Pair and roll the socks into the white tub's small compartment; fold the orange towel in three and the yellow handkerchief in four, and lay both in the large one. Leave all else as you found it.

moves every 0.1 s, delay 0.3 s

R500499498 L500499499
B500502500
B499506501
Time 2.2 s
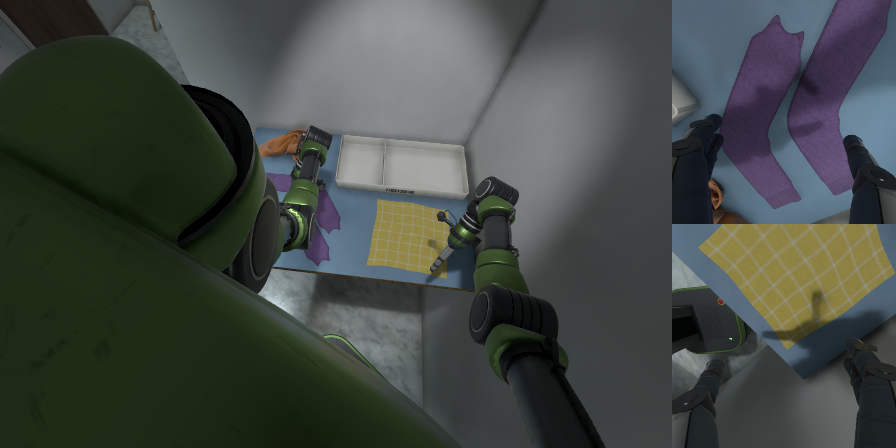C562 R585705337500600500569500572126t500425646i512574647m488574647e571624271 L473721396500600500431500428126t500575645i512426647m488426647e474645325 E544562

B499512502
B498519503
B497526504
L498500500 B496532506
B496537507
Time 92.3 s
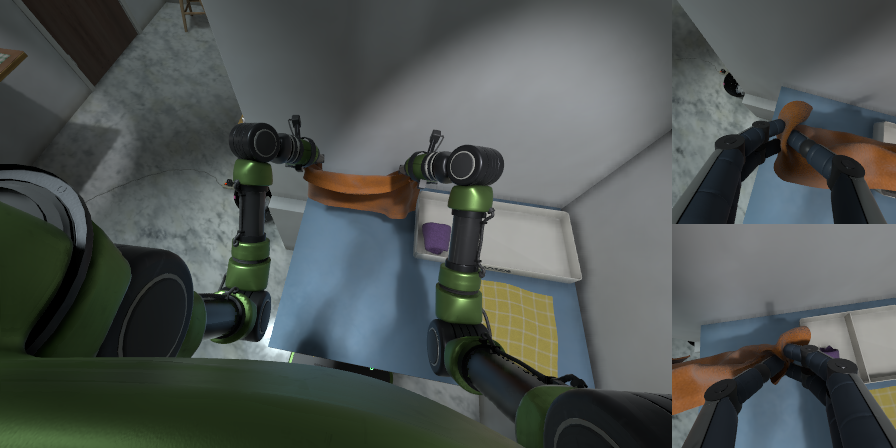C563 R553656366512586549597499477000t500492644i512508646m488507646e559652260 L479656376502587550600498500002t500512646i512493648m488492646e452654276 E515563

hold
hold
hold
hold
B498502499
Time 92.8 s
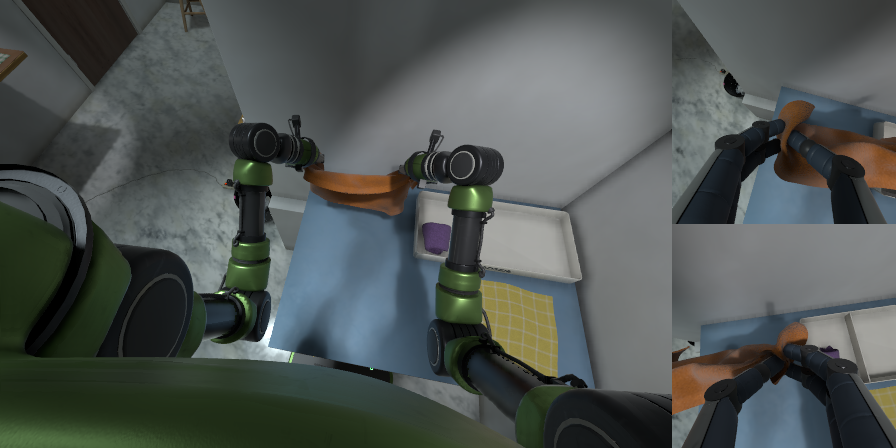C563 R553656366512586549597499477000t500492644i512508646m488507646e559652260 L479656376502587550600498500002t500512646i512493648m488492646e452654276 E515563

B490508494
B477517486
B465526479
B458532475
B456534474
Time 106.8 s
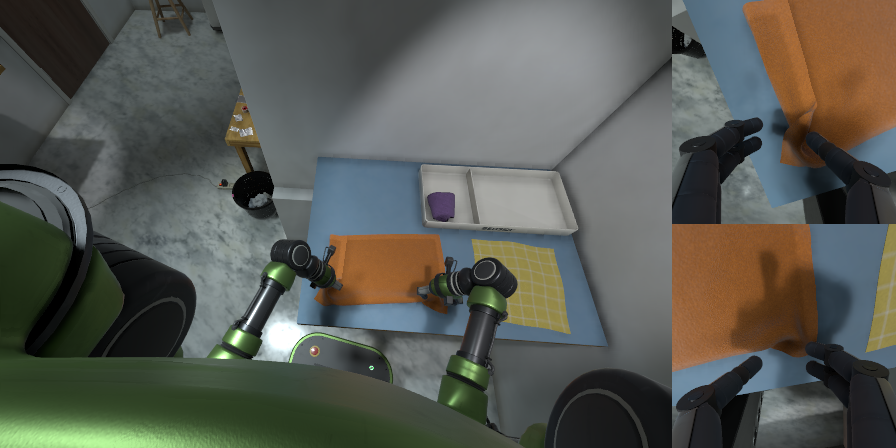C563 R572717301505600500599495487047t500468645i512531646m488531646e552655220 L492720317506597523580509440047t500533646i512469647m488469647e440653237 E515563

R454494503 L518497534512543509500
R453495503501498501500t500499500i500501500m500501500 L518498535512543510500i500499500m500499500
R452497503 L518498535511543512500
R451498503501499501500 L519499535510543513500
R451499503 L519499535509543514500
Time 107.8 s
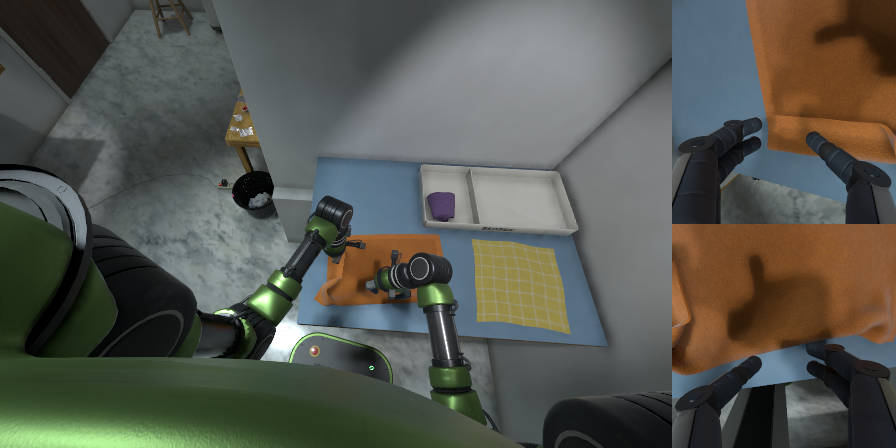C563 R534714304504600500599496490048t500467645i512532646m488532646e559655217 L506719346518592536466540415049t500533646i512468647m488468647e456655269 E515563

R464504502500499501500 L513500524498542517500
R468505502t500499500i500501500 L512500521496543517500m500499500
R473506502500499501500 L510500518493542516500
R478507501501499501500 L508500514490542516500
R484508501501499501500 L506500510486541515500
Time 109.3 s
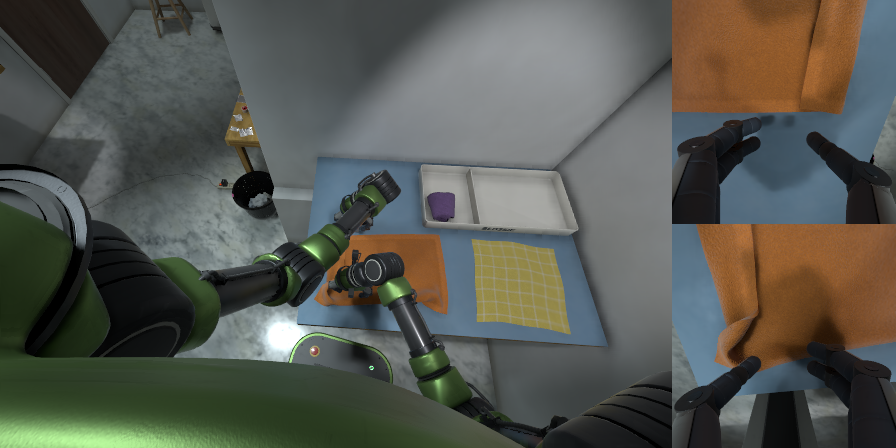C563 R511720306502600500600498494050t500466645i512533646m488533646e560656225 L515719361502600500400502506049t500534646i512467647m488467647e478645294 E515563

R567499519 L498496477501500498500
R565500527 L498498476502500497500
R563502534 L497501475502500497500
R559506540 L497505475502500497500
R555509545 L497510475502500497500
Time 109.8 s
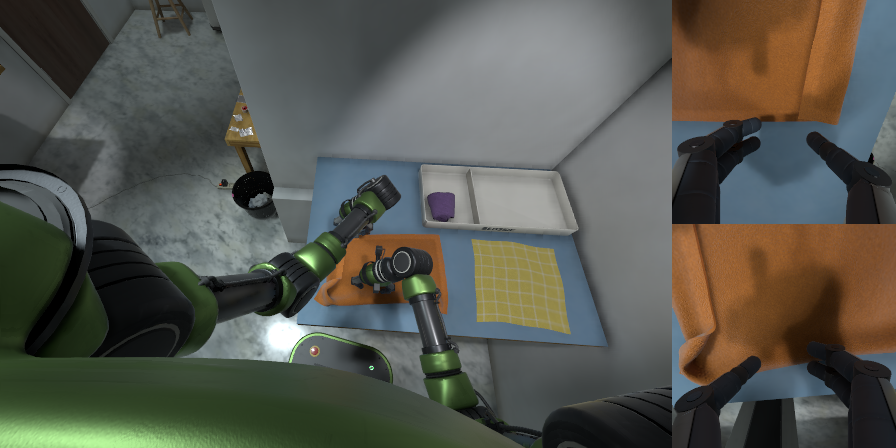C563 R533719311501600500600499494050t500466645i512533646m488533646e558656225 L514718355504600501400504506049t500534646i512467647m488467647e474648288 E515563

R549516547 L497517477502500497500
R542522545 L498524480502500497500
R530527536 L498528485
R518527526 L498529489
R508519515 L493520495
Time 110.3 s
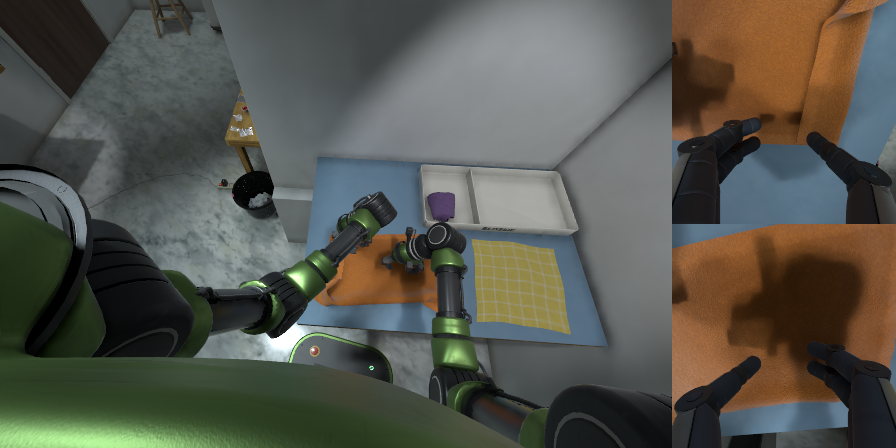C563 R555725329501600500600499494050t500466645i512533646m488533646e559655243 L513723345508600504401508507049t500534646i512467647m488467647e468652279 E515563

L487511498
R501502502 L481503499t500501500
L476502499
L473501500
Rt500500501m500501501 L471501501t500505501
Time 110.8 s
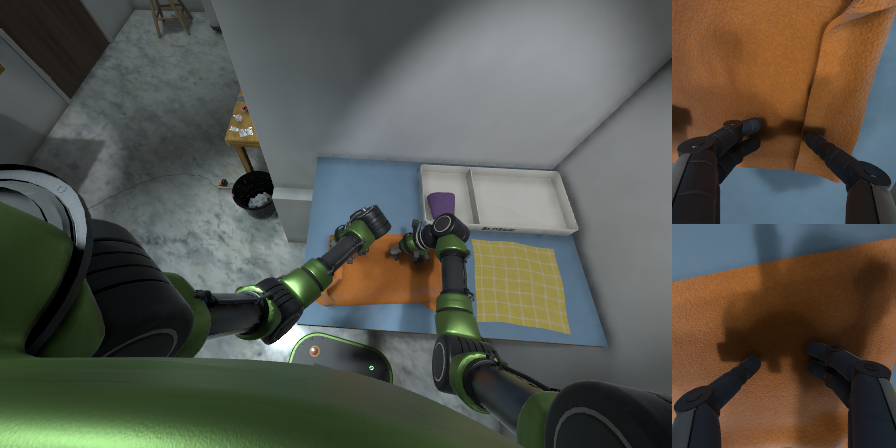C563 R559732336501600500600499494050t500466645i512533646m488532646e561654253 L510730343509599505401508507047t500531645i512467647m488467647e466653277 E515563

Ri500501501 L470501501
L468501500t500506501
Ri500502501m500502501 L467501500t500506501
L467500500t500507501
Rt500501500m500502500 L467501500
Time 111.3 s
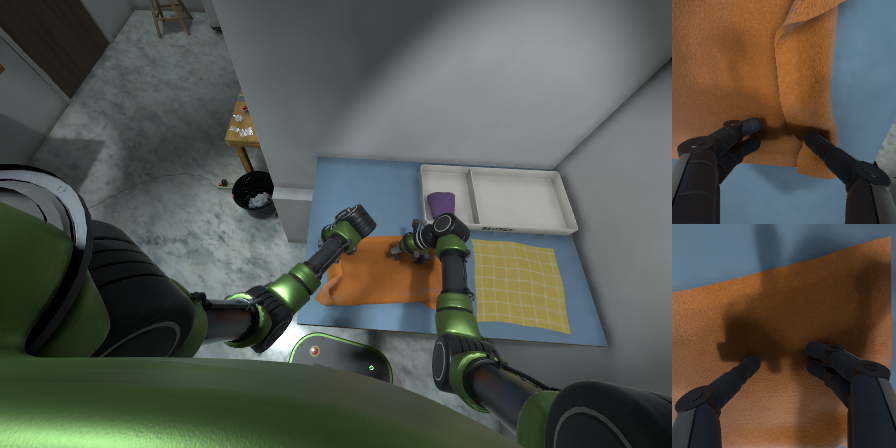C563 R559731337501600500600499494050t500466646i512532647m488532647e561654253 L500731344509599505401509507047t500532645i512467647m488467647e460655273 E515563

R500499497 L468498499t500507501
R504486490501500500500i500503500 L475485490501500500500
R509471480502500501500 L484469479503501500500
R515463467504500502500i500502500 L493463463504502500500t500503500
R519466455506500503500i500499500m500499500 L499466450505503500500t500497499
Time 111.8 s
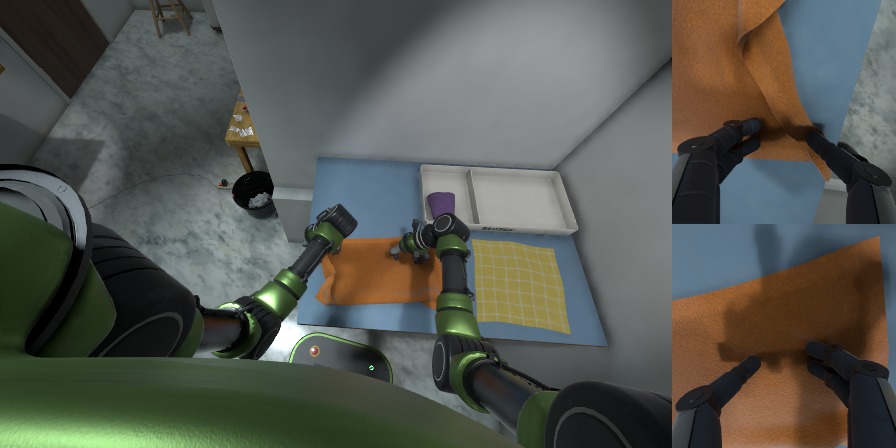C563 R560731336501600500600499494050t500466646i512533647m488533647e561654252 L487730343509599505401509507051t500536646i512467647m488467647e455656267 E515563

R523476446507500503500 L502476441506504500500
R526484443507500503500 L503485438506504500500t500496500
R527492443506500503500 L504493438505504500500t500498500
R526497446505500503500 L504499442504503500500
R523503451504500502500 L502505448503503500500
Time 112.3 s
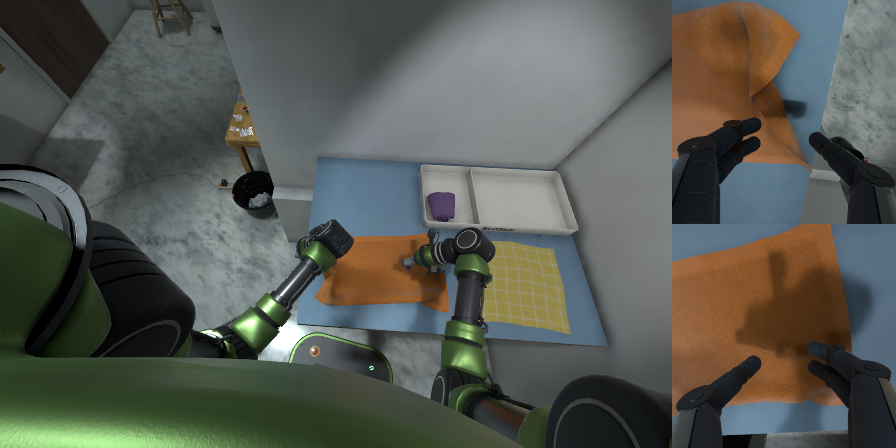C563 R568719319497600508600503494050t500466646i512534647m488533647e557656233 L487718325509599512401508511051t500535645i512467647m488467647e442655251 E515563

R519505459503500501500 L501508457
R513505472 L500507472501501500500
hold
L500502495
hold
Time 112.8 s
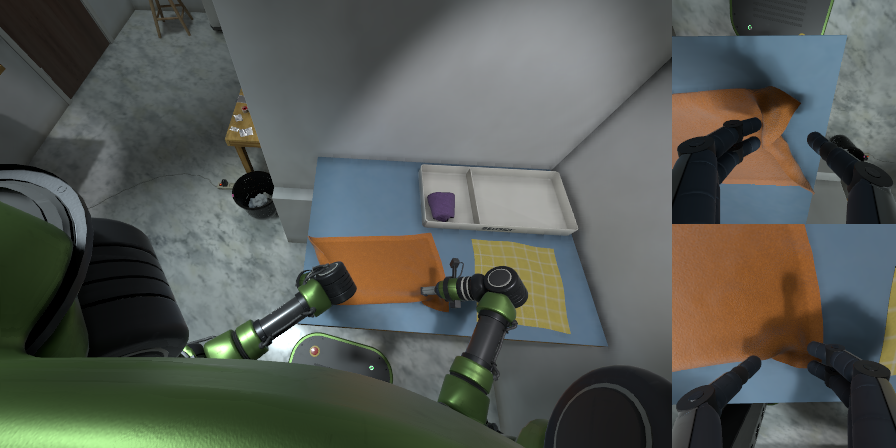C563 R577719301494599515600507494050t500466646i512533647m488533647e550655221 L488719305509598517401507515050t500534645i512467647m488467647e429652246 E515563

hold
hold
R501508499 L509508496500502500500
R502517498500500501500 L517516493500503500500
R502524498 L520524493500503500500
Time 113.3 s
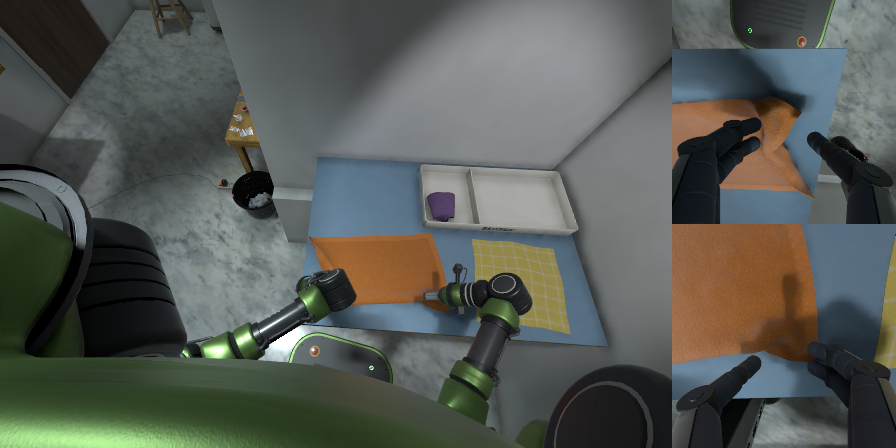C563 R578720300494599514600507494050t500466646i512533647m488533647e549655221 L488720304509598516401507515050t500534645i512467647m488467647e428652246 E515563

R502525498 L517526494499503500500
R501523499 L511525496
R501519499 L505522497
R500512499 L499515495501501500500
L495508492501502500500
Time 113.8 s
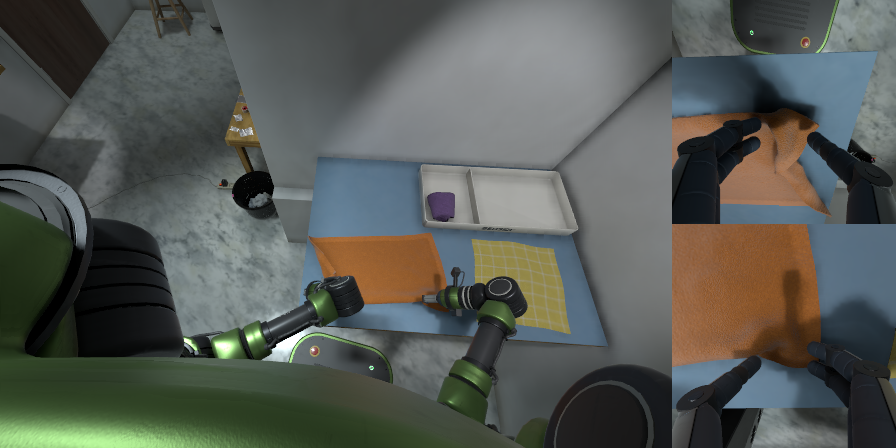C563 R578728299493599514600508494050t500466646i512533647m488533647e550655222 L494728302510598516402507519050t500534645i512467647m488467647e432654250 E515563

R499503499t500499500 L492503489502502500500
L490502488501502500500
L489502487501503500500
R499502499m500501501 L488502486501503500500
L488502486502503501500t500502501
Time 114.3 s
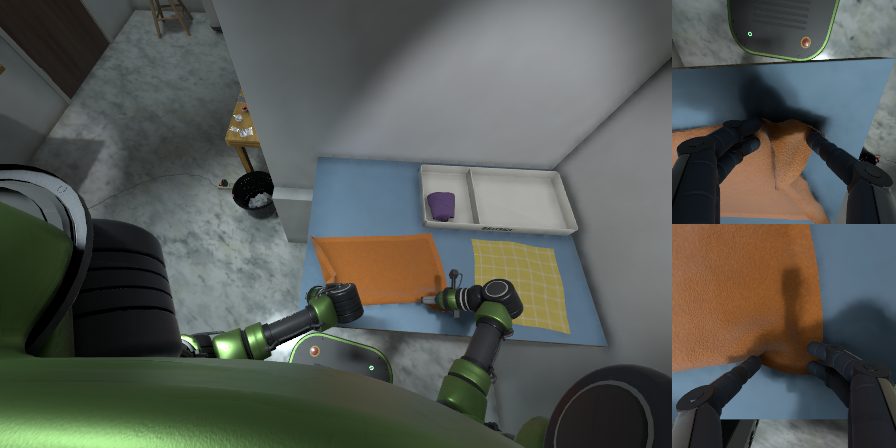C563 R579731300494599514600507494050t500466646i512533647m488532646e550655223 L494731299510598517402506521049t500533645i512467646m488467647e430653251 E515563

L488503485502503501500
Rm500502501 L488503485502503501500t500503501
L488502485501503500500m500501500
Rt500501499 L490502489t500504501
L493502493500501500500t500505501
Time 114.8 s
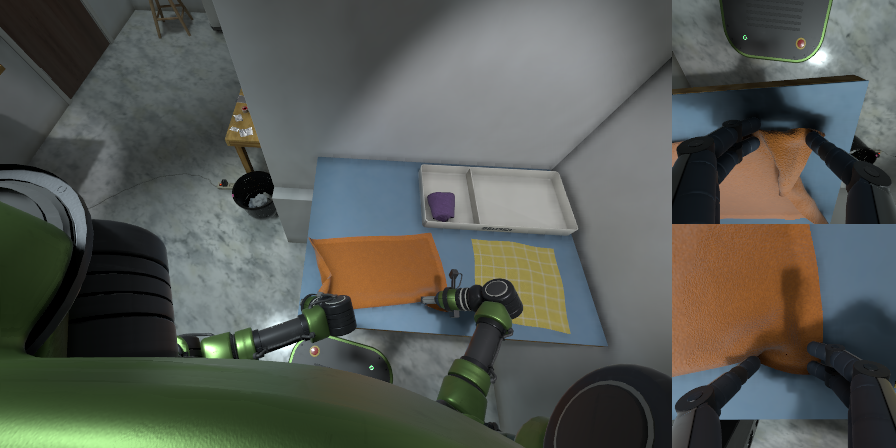C563 R579731300494599514600507494051t500465646i512533647m488532646e550655223 L490732294510598520403504526049t500532645i512467647m488466647e424652251 E515563

Lm500501500
Rm500502501 Lt500505501
Lt500506501
Rm500503501
Rt500500501
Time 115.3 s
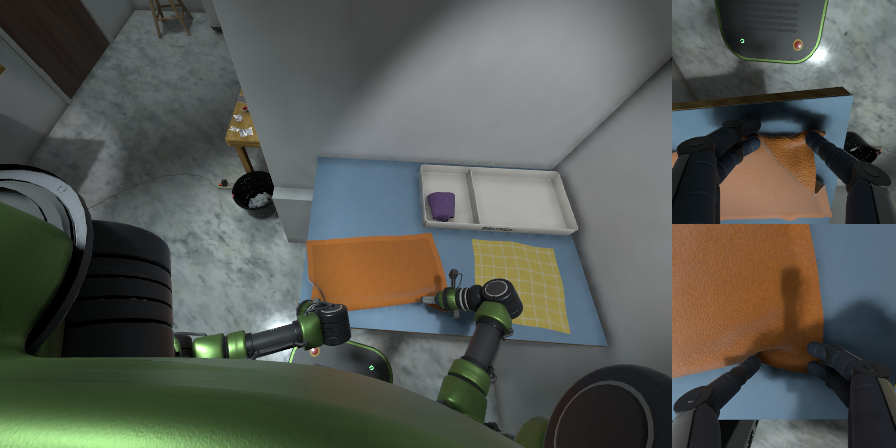C563 R579731300494599514600507494050t500466645i512533647m488532646e550655223 L488732292510597521404504528049t500533645i512467647m488467647e420651251 E515563

R502502497500500502500 L497502499499500499500t500506501
R506501495500500505500 L497501499498500497500t500507501
R511501493500500507500 L497501499498500495500
R514500491500500507500t500501500m500505502 L497501499
R515500490500500505500m500507502 L497502499499500497500
R515501490500500504500m500508502
R513501491m500510502 Lt500507500
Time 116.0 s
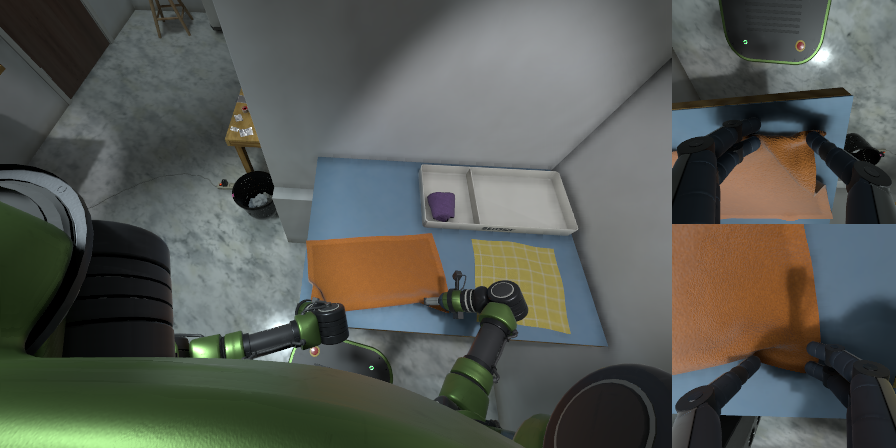C563 R582731298489598515599512495048t500466646i512532647m488529646e551656226 L488731291514597519404508528049t500533646i512467647m488467647e419650250 E515563

Rm500511502
Rm500513502
Rm500514502 Lt500507501
Rm500515502
Rm500516502
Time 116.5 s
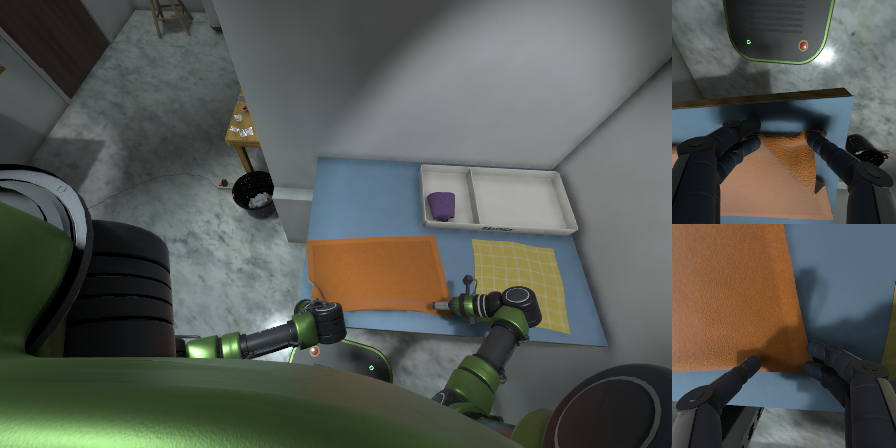C563 R586730295485598515599516495047t500466646i512533647m488528646e552656228 L488731291515597519404509528050t500534645i512467647m488467647e418650249 E515563

Rm500517502
R501500500m500518502 L497500499
R501491500 L497491499m500499500
R497481501m500518502 L498481502t500507501
R480474504497498498500m500515501 L505473516498497500500t500505501
R459473508494497496500m500497499 L513471533497494500500t500497500i500502500m500502500
R442478508493497495500m500489499 L519475547496492501500t500489498i500506499m500506499
R434483507494497496500m500488499 L520481553496492502500t500497499i500499500m500501500
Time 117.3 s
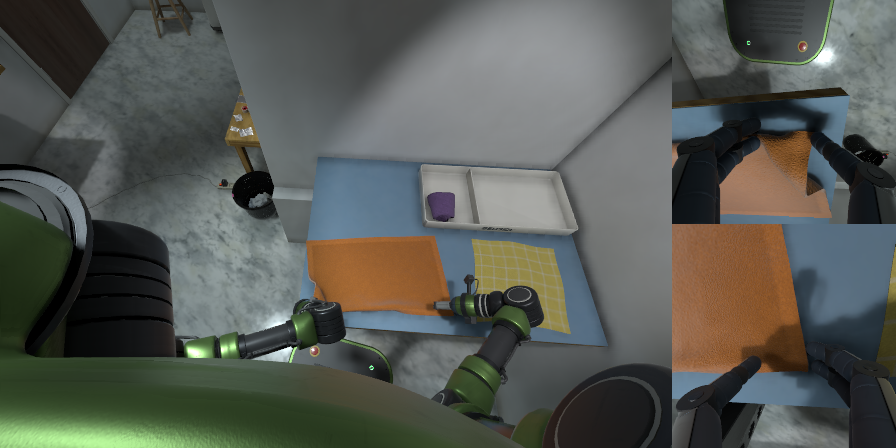C563 R586727295485598514599516494055t500466646i512533647m488544648e551656226 L487728292515597519404509528056t500540646i512467647m488467647e418649248 E515563

R430488504495498497500 L521487555496493502500t500498499i500502500m500503500
R429491502496498498500 L521490555496493502500t500501500i500497500m500497500
R428493501497498499500 L521493556496494502500i500498500
R428495500498498499500 L521495556496494502500
R428497500498498499500 L521497556496494502500
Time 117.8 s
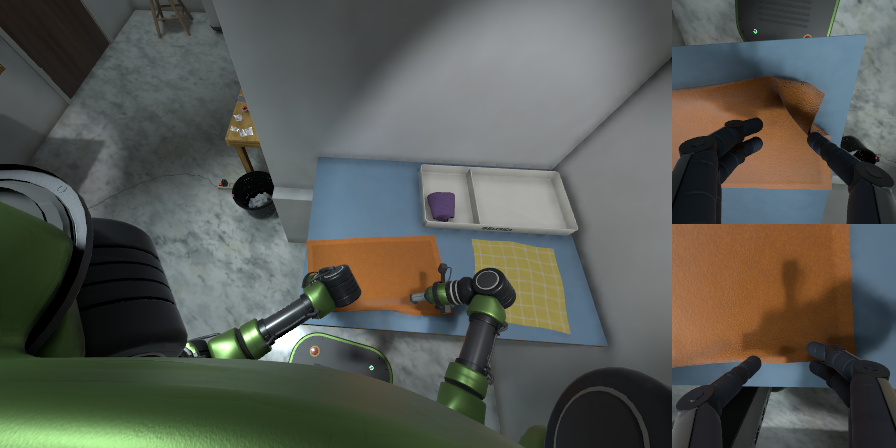C563 R562719298492600505600508497050t500466646i512533647m488534647e551654215 L494719311512598514402509518048t500535645i512469646m488470646e438655251 E515563

R428498500499498499500 L521498555496493503500
R429500500499498498500 L521500555495493503500
R431502500499498498500 L520502553494493503500
R439506501499497496500 L518505548493492504500
R450507502500497495500 L515507539493492504500
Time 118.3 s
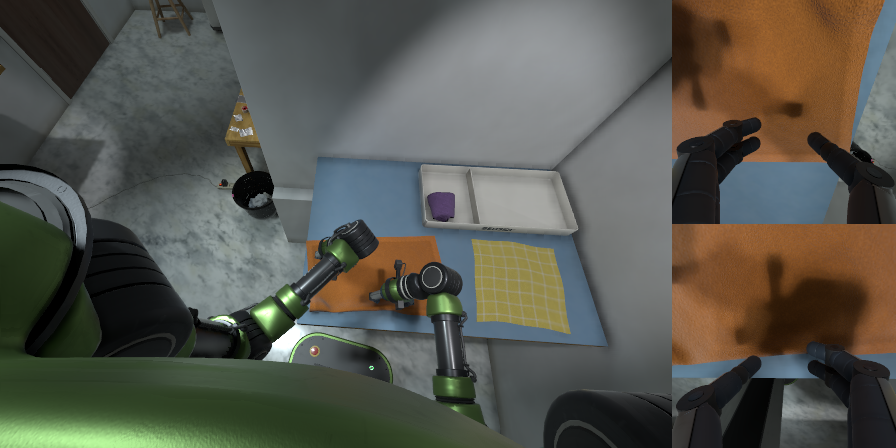C563 R533718298495600501600505500050t500466646i512533647m488533647e559654212 L503718333508599508401507508051t500534645i512467646m488467646e458655268 E515563

R467506501500498496500 L509505525495493503500
L504502512
R494501499 L501500503
hold
hold
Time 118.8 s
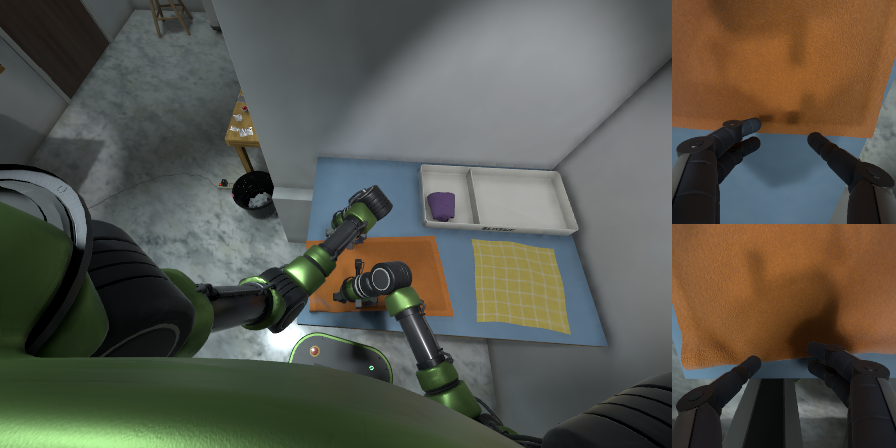C563 R512720298502600500600498504050t500466646i512533647m488533647e562655219 L509720350502600500400502497051t500534645i512467646m488467646e471650285 E515563

hold
hold
hold
R500500500 L500500500
hold
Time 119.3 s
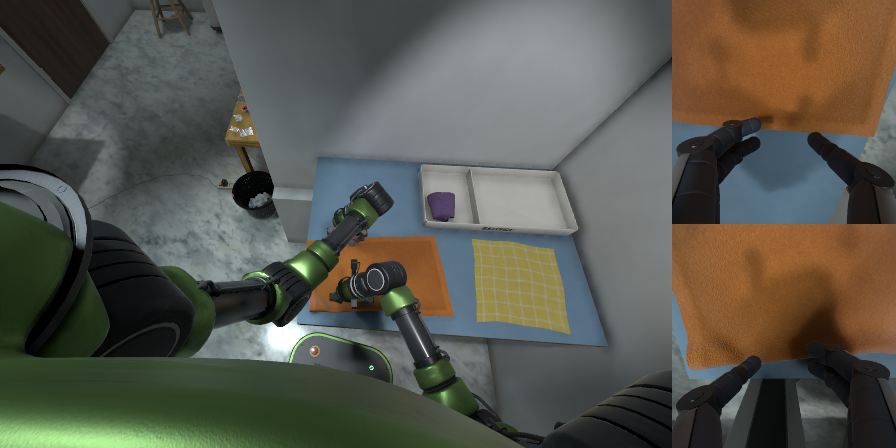C563 R512720299501600500600499503050t500466646i512533647m488533647e562655220 L509720351502600499400502496051t500534645i512467646m488467646e471650286 E515563

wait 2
R499510501 L499510498
R499519501500499499500 L499519496
R499526502 L499525495
R499525502 L500524495501499501500
R499523501 L500521496
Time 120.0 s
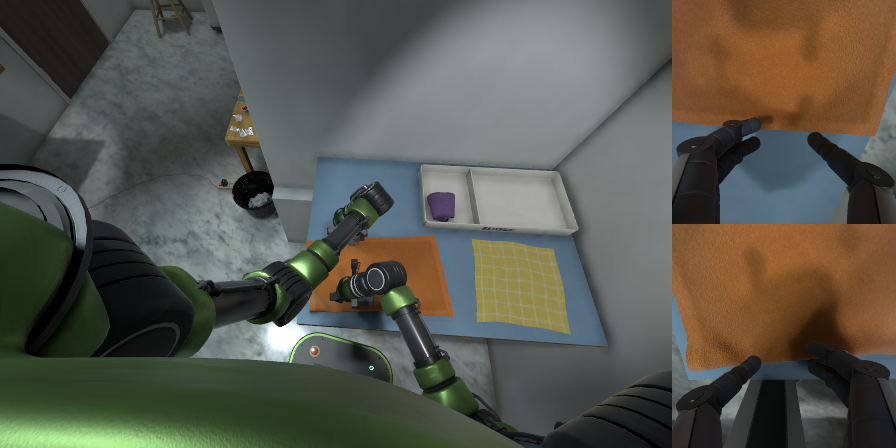C563 R512721299501600500600499503050t500466646i512533647m488533647e562655221 L509722351502600499400502496051t500534645i512467646m488467646e472650286 E515563

R499519500 L500518497
R499512500 L499512497
R499506500
R500503500501500500500t500499500
Rt500504500i500495500m500495500 Lt500496500i500504500m500504500
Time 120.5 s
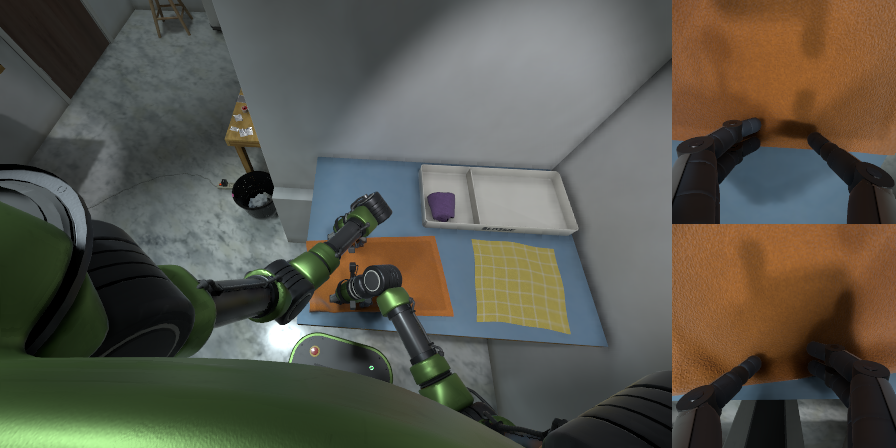C563 R512731300502600499600498504050t500466646i512533647m488533647e561655223 L509731349501600500400501496051t500535645i512467646m488467646e473649287 E515563

Rt500505500
Ri500495500m500495500 Li500504500
R500503499t500505500i500494500m500494500 Lt500496500i500504500m500504500
Rt500505500 Lt500496500i500504500m500504500
Rt500505500i500494500m500494500 Lt500496500i500504500m500504500
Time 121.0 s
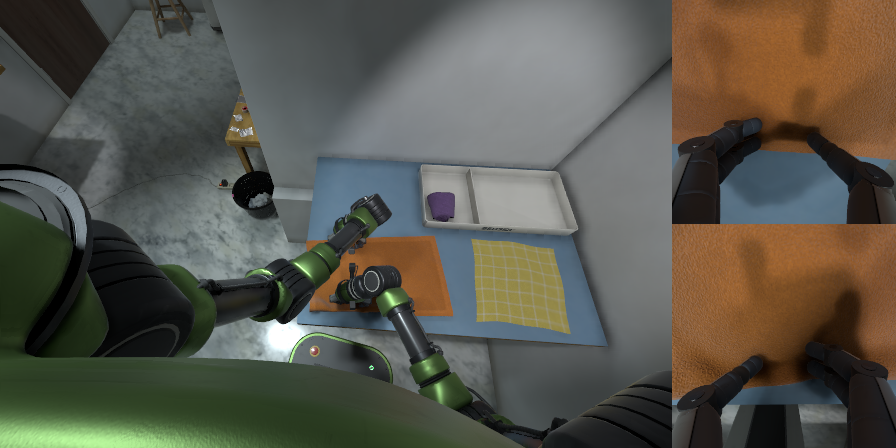C563 R511731300502600500600498505044t500469645i512530647m488531647e561656224 L509732349501600501400501496047t500533645i512469646m488469646e473649287 E515563

Rt500505500i500494500m500494500 Lt500496500i500504500m500504500
Rt500505500i500494500m500494500 Lt500496500i500504500m500504500
Rt500505500i500494500m500494500 Lt500496500i500504500m500504500
Rt500505500i500494500m500494500 Lt500496500i500504500m500504500
Rt500505500i500494500m500494500 Lt500496500i500504500m500504500
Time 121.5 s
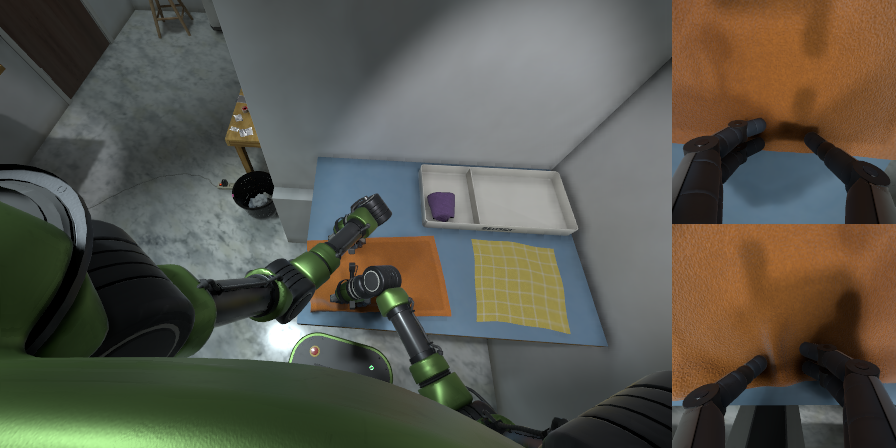C563 R511731301502600501600498504034t500474645i512524647m488525647e561656224 L509732349501600501400501496040t500530645i512473646m488473646e473649287 E515563

Rt500505500i500493499m500494499 Lt500496500i500504500m500504500
R500503498t500505500i500493499m500494499 Lt500501500i500504500m500504500
Rt500505500i500493499m500494500 Li500504500m500504500
Rt500505500i500494500 Li500504500m500504500
Rt500499500i500495500m500495500 L498502499i500504500m500504500
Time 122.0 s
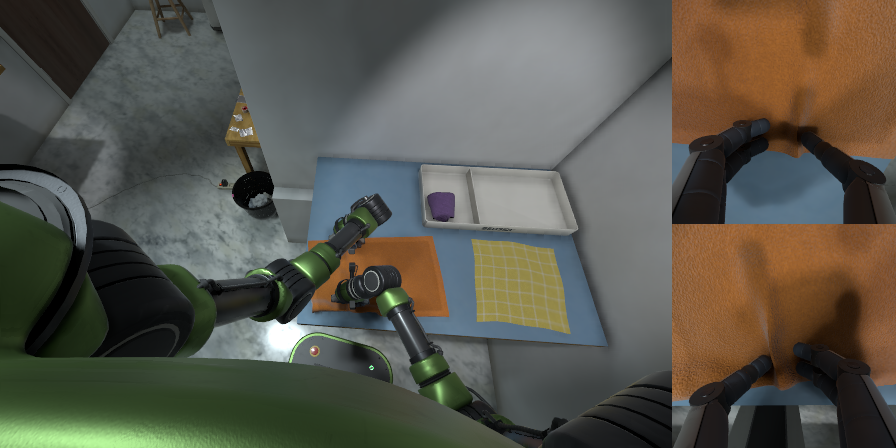C563 R511731301502600501600498504022t500479645i512517647m488518647e561656224 L509732349501600501400501496033t500527645i512477646m488477646e473649287 E515563

Rt500499500i500495500m500495500 Li500505500m500504500
Ri500494500m500495500 Lm500504500
Ri500494500m500495500 Li500505500m500504500
Ri500494499m500494500 Li500505500m500504500
Ri500493499m500494500 Li500505500m500504500
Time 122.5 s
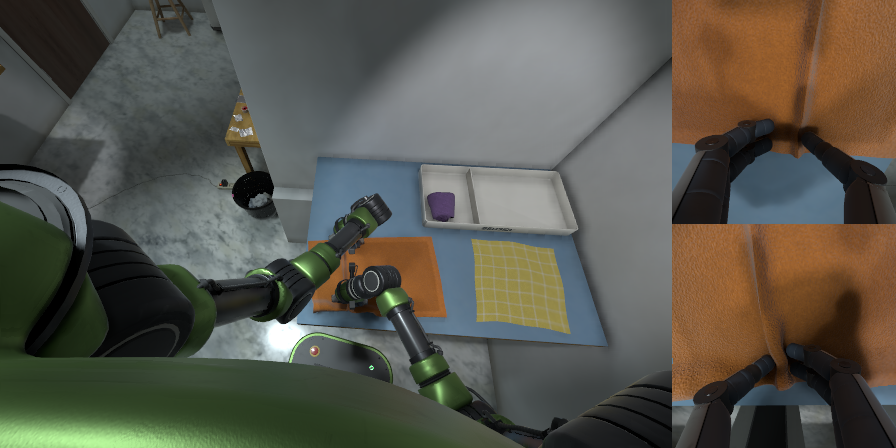C563 R511731301502600501600498504013t500481645i512510647m488512647e561656224 L509732349501600500400501496029t500528645i512482646m488481646e473649287 E515563

Ri500493499m500494500 Li500505500m500504500
Rm500494499 Li500505500m500504500
Rm500494499 Li500505500m500504500
Rt500506498i500494497m500495498 Li500505500m500504500
Rt500512496i500490495m500492496 Li500505500m500504501
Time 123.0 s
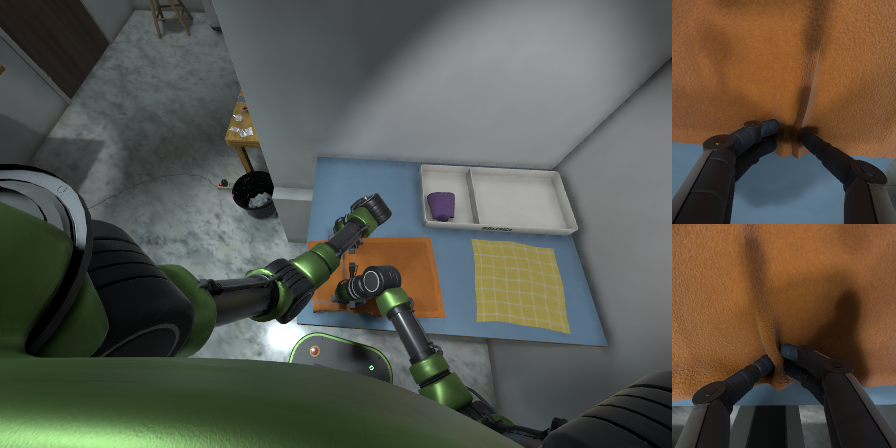C563 R511731301502600501600498504008t500480645i512505648m488506647e561656224 L509732349501600500400501496024t500528645i512488647m488486646e473649287 E515563

Rt500516494i500487493m500489494 Li500505500m500504501
Rm500490495 Li500506500m500505500
Li500506500m500506500
Li500506500m500506500
Lm500506500
